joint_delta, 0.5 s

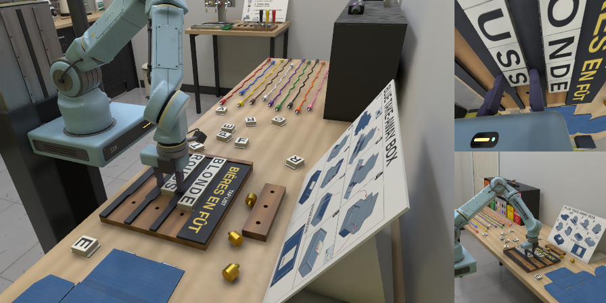R joints -4 50 -44 106 35 52 9, 516 -214 38, 0 0 -100, 100 1 0, 42. Torso joints 511. Base. Camera 868 -736 473, -34 80 -49, 93 38 -4

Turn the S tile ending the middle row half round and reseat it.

R500499500501500500500459
